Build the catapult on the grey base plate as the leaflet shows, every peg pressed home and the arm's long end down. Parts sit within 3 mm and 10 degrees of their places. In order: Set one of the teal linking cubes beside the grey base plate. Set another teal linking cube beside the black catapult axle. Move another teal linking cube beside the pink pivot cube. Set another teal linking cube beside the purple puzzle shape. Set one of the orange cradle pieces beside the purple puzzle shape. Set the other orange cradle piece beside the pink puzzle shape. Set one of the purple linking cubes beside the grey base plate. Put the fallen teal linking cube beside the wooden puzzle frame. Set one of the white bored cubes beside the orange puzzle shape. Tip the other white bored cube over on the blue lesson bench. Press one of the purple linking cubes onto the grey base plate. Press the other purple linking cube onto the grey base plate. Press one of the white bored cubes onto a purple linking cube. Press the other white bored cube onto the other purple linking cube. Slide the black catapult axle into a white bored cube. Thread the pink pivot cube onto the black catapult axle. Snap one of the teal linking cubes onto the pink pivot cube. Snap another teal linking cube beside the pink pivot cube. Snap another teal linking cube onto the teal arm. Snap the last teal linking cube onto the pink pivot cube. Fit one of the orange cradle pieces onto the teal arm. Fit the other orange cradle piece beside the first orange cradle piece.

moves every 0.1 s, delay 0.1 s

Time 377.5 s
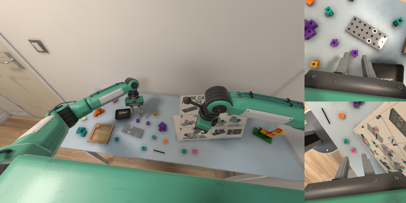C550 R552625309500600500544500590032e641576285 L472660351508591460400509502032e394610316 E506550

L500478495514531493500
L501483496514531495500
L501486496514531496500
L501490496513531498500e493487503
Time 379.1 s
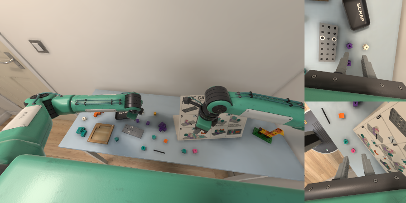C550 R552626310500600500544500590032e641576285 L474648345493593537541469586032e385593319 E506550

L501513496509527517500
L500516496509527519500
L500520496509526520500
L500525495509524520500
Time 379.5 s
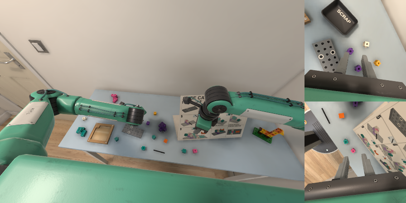C550 R552625310500600500544500590032e641576285 L474654343489583554579475555032e389591323 E506550

L501527495508522519500
L500526497506516516500
L500522498504511512500
L500513498
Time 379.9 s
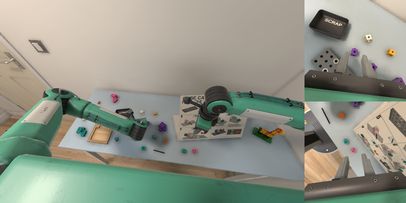C550 R552625310500600500544499590032e641576285 L474666342487573567597495525032e396594326 E506550

L500504498500501501500
L499500499500500500500
L499499499
hold
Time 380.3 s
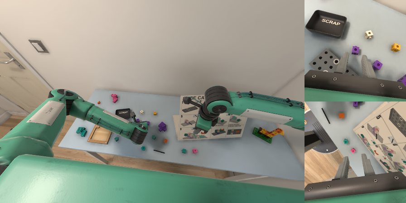C550 R552625310500600500544499590032e641576285 L474669342486571569598500520032e398595326 E506550

hold
L498507507500500499500
L496515515500501498500
L496517516e498499500
L497513513
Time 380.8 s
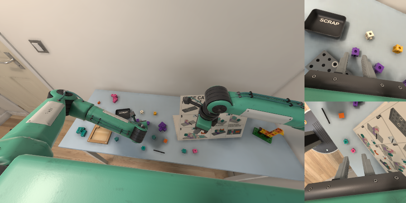C550 R552625310500600500544500590032e641576285 L473673345487571569598499519032e397595325 E506550

L498507507
hold
hold
L500499499
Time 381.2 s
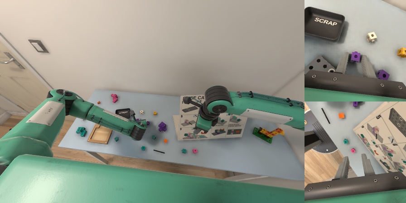C550 R552625310500600500544500590032e641575285 L473677349488571569598498519032e397595325 E506550

hold
hold
L500499499500500500468
hold
hold
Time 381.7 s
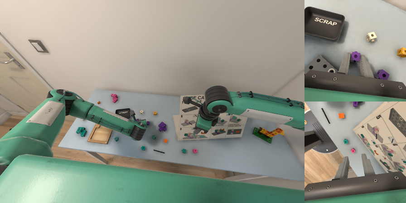C550 R552625310500600500544500590032e641575285 L473677349488571569598498519019e397595326 E506550

hold
L499497499
L499488499
L499478499499499498500
L498473496495496490500
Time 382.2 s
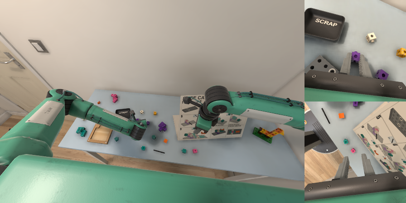C550 R552625310500600500544500590032e641575285 L473674349488571569598498519019e397594326 E506550

L497472492491493482500
L496478489487490476500
L496485488484488474500
L496489488483488473500e461488475
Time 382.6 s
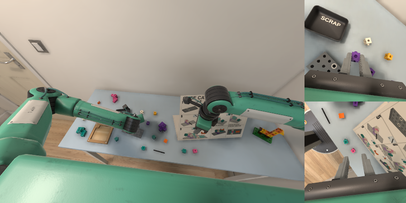C550 R552625310500600500544500590032e641575285 L472664346500581559593479530019e384588321 E506550

L496492488482487474500
L496495487480487475500
L496498486479486477500
L496499487478486478500
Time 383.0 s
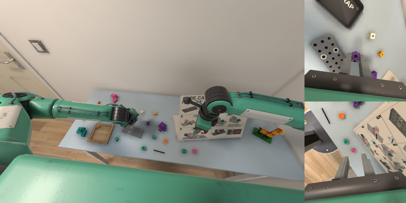C550 R552626310500600500544500590032e641576285 L470660341524590536571458556019e368584310 E506550

L496501487477487479500
L496502487476487480500
L496503487475487482500
L496506487475488484500
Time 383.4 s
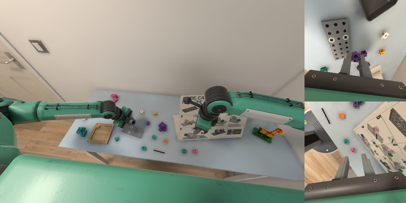C550 R552626310500600500544500590032e641576285 L469661336547587513544465583019e359582300 E506550

L497508488477490485500
L498510490479491487500
L498513491481493490500
L499515494487496494500
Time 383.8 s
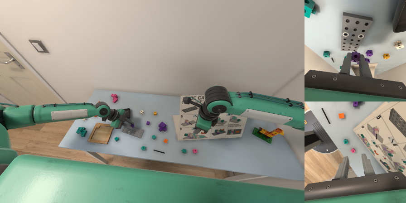C550 R552626310500600500544500590032e641576285 L467664331565576493523489597019e356584295 E506550

L500516496494498497500
L500510498498499498500
hold
hold
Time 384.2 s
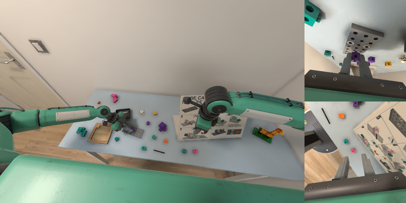C550 R552626310501600500544500590032e641576285 L467670330570570487519500598019e357589294 E506550

hold
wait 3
L501499498
hold
hold
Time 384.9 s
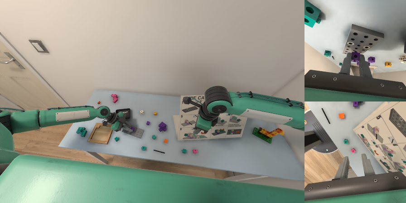C550 R552626310501600500544499590032e641576285 L467670330570570487519500598019e357589294 E506550

hold
L500501500500501501500
L500503500499501501500
L500504500
L500504499e503500504
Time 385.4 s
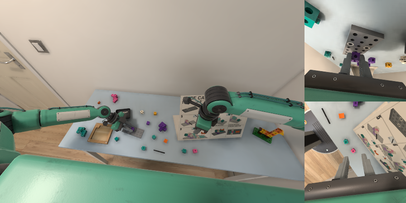C550 R552626310501600500544499590032e641576285 L467671330570570486520501598019e358589294 E506550

L501502499
hold
hold
hold
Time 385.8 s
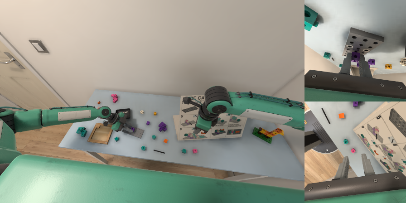C550 R552626310501600500544499590032e641576285 L467673330570570485520501598019e358589295 E506550

L499499499501501500500
hold
L499500498500500499500
L500501498
L501501499500499500500
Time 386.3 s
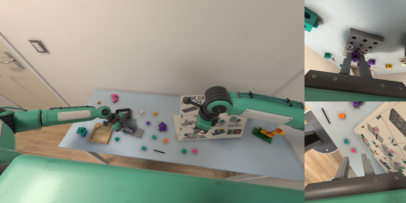C550 R552626310501600500544500590032e641576285 L466673330570570485520500598019e358589295 E506550

L502500499500498500500
L501501499500498500500
hold
L500501500501499501500
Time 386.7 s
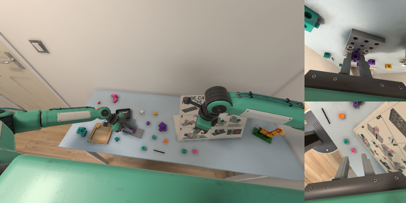C550 R552626310501600500544499590032e641576285 L467673330571570486518501598019e358589294 E506550

hold
hold
L500500499500500500500
L500500499
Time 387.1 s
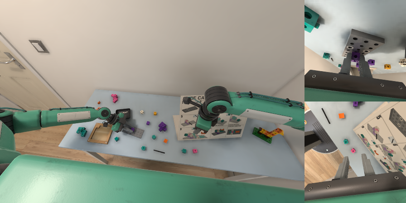C550 R552626310501600500544500590032e641576285 L467673330570570488517500598019e358589294 E506550

L500500499501499501500
L500501499502498502500
L500502499501498502500
L500504499501498501500
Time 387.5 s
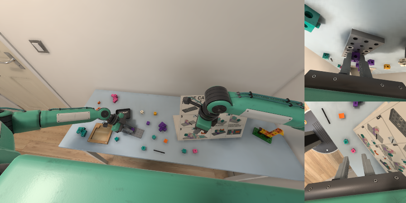C550 R552626310501600500544499590032e641576285 L467673330570571489516499599019e358589294 E506550

L500505500501497501500
L500506499
L500506499501497501500
hold
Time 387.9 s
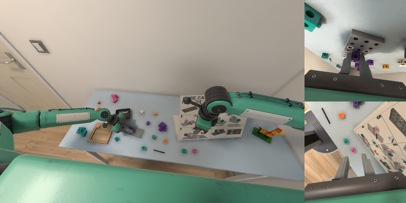C550 R552626310500600500544499590032e641576285 L466674330570571491513499599019e357589295 E506550

L500505499500498501500
L500504499
hold
hold
L500502500494500502500
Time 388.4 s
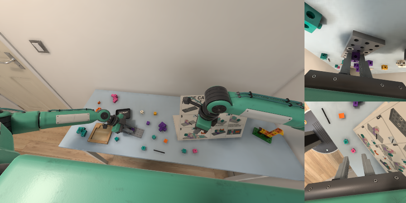C550 R552626310500600500544499590032e641576285 L467674330570571493511499599019e357589294 E506550

L500501500488500502500
L500504500485500502500
L501504499486499502500
L500504498490499501500
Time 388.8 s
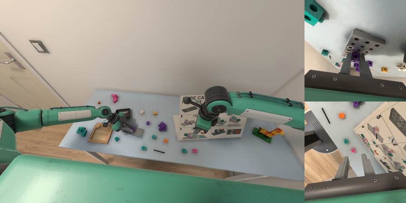C550 R552626310500600500544499590032e641576285 L466673331569570484511511599019e359589296 E506550

L500504497
L500502497499500501500
L500499496501500501500
L501494499507500499500
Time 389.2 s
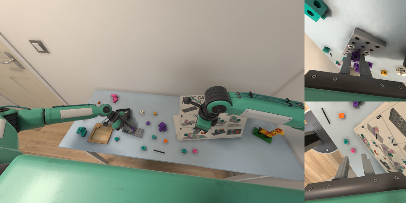C550 R552626310500600500544500590032e641576285 L466673330568570479510519598019e360590297 E506550

L500493498511500499500e493492495
L500495498512500499500
L500497498511500499500
L500499499507500499500
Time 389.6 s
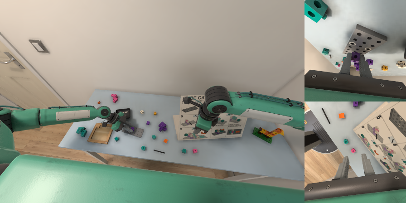C550 R552625310500600500544499590032e641576285 L467671330569571489511505599019e357587295 E506550

hold
hold
L500486500499496502500
L500475500499491505500
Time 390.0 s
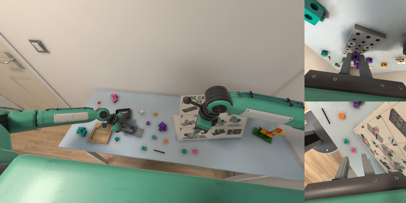C550 R552625310501600500544499590032e641576285 L467671330570571493511499599019e356587294 E506550

L499475501499484507500
L499481502498479508500
L498486503498475507500e496504491
L498490505500471506500e497519485
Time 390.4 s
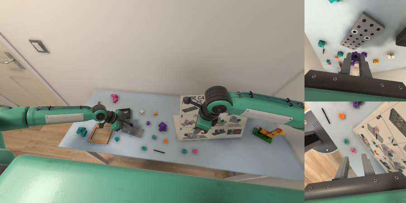C550 R552625310501600500544499590032e641576285 L466661331563577506489502599019e354580293 E506550

L497494505501467505500e500524487
L497498506503465503500
L497501506505464501500
L497505506507464497500
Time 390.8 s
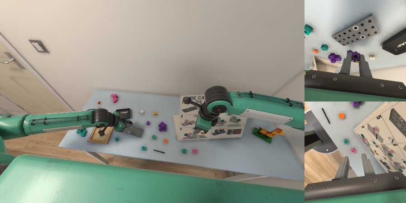C550 R552625310501600500544499590032e641576285 L465659333548582532445499584019e353589287 E506550

L497509506508466495500
L497514505508470494500
L497518503508475493500
L498522502506484495500
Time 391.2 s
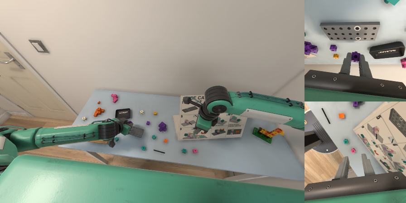C550 R552625310500600500544500590032e641576285 L464663336529575560412497547019e358605283 E506550

L499521501504492497500e509517494
L499513500e505507499
L500504499500499500500
L500500499
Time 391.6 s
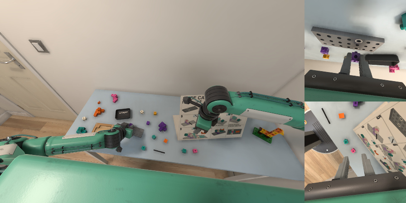C550 R552625310500600500544500590032e641576285 L463670337523569568405500532019e362613279 E506550

hold
hold
L500501500501500498500
L501503500501499497500
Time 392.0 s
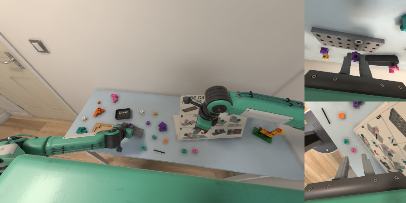C550 R552625310500600500544500590032e641576285 L463671337522570568405500531019e362613279 E506550

L501503500
L500502500500500499500
L500502499
hold
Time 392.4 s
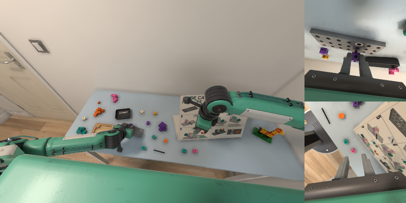C550 R552625310500600500544500590032e641576285 L463672337524569569405502530019e362614278 E506550

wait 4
L500500500
L500501499
hold
hold
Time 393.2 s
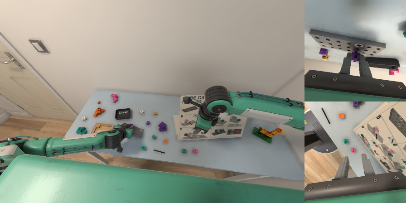C550 R552625310500600500544500590032e641576285 L463673337524569569405502531019e362614278 E506550

L500501498
hold
L500501499
L500501500500500500500
L500500500
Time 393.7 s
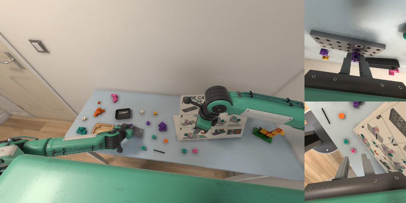C550 R552625310500600500544499590032e641576285 L463673337524569569405503531019e362614278 E506550

L500500499
hold
L500502499499500500500
L500504499498500500500
L500505499
L500507499
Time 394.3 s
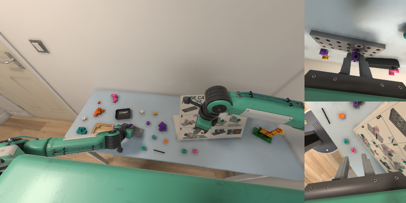C550 R552625310500600500544499590032e641576285 L463673337524569569405502530019e362614278 E506550

L500509499
L500510499
hold
hold
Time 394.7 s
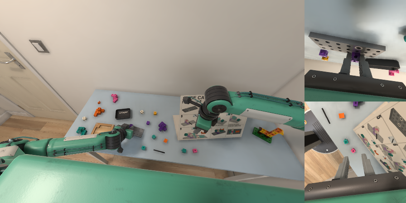C550 R552625310500600500544499590032e641576286 L463674337524568569405502530019e362615278 E506550

L500504499
L500503499
L500502499
hold
hold
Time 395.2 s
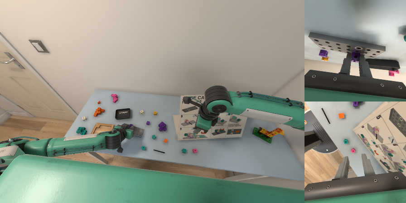C550 R552625310500600500544500590032e641576285 L463674337524569568405502530019e362615278 E506550

L500501499499500500513
L500498498500500500500
L498490493
L496482488500501501500
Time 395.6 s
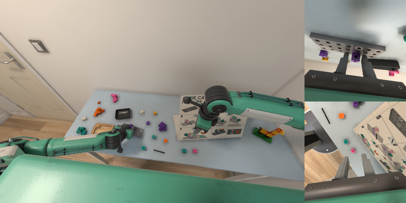C550 R552625310500600500544500590032e641576285 L463673336524569568405502530032e362615277 E506550

L500478490497507508500
L505478497495515516500e503483527
L509483503493521521500
L511488506491524523500
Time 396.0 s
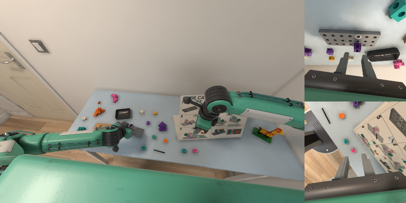C550 R552625310501600500544499590032e641576285 L464665334522576561411489545032e361610282 E506550

L512491506490526523500
L512492506490527521500
L512494505489529519500
L511496505488529518500e520481536
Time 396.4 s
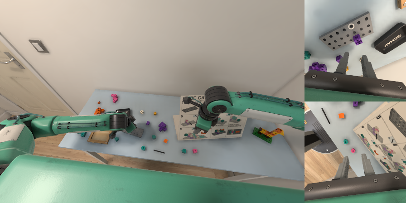C550 R552625310501600500544499590032e641576285 L469661337516589542443473578032e368603298 E506550

L511497505488530516500
L512498505488531514500
L512498505487531512500
L512498505486532510500
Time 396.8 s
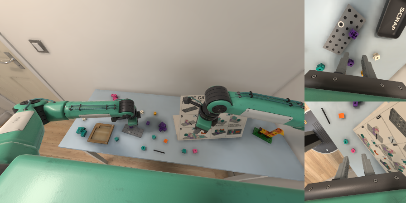C550 R552625310501600500544499590032e641576285 L474661339508598519491481598032e377596312 E506550

L511499505485532508500
L511500505485532506500
L512500505485532504500
L511501505484533502500
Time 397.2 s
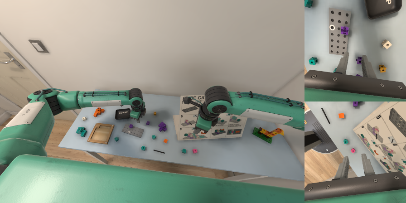C550 R552625310501600500544499590032e641576285 L479661342501600495539504592032e387591322 E506550

L511501505484533500500
L511502505483532499500
L512502506483531497500
L512503506482530494500
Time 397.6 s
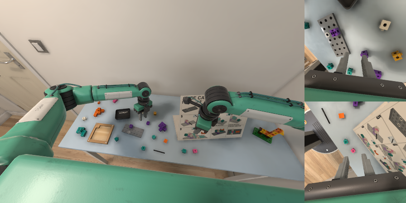C550 R552625309501600500544499590032e641576285 L484662345493596471577524559032e400591328 E506550

L511504505481530492500e534504509
L510505505481529491500
L510505506482527490500
L510506505482525489500
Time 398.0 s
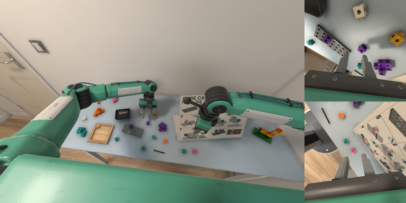C550 R552626309501600500544499590032e641576285 L489664347486585450596523513032e414593332 E506550

L509507504484521489500
L507508503486518490500
L505508502488514491500
L504507502491511493500
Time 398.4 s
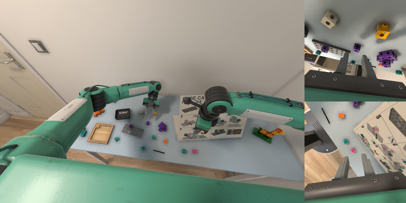C550 R552626309500600500544500590032e641576285 L493668349481574435598506479032e429597333 E506550

L502504501495506496500
hold
hold
L498499499501500500500
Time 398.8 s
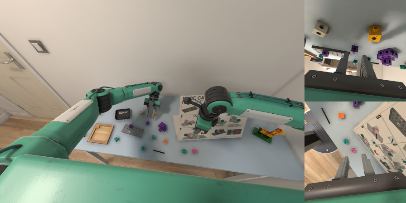C550 R552626309500600500544500590032e640576285 L494670350480570432596500472032e436599332 E506550

hold
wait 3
L499500499
hold
hold
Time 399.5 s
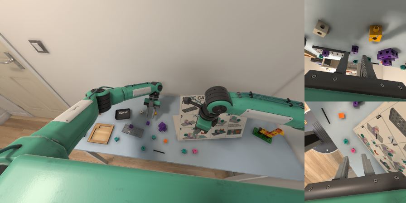C550 R552626309500600500544500590032e641576285 L494670350480571432596500472032e435599332 E506550

L499499499
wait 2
L495507491
L492515483500500499500
L492517482
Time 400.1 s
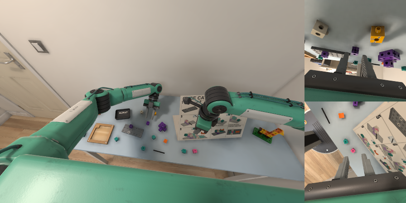C550 R552626309500600500544500590032e640576285 L493672348480571432596500472032e434600332 E506550

L494514486e494506497
L497508491
hold
L499499499
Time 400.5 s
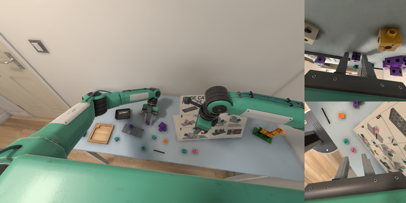C550 R552625309500600500544500590032e641576285 L491677343481571432596499472032e430603330 E506550

hold
hold
L499499499500500500468
hold
hold
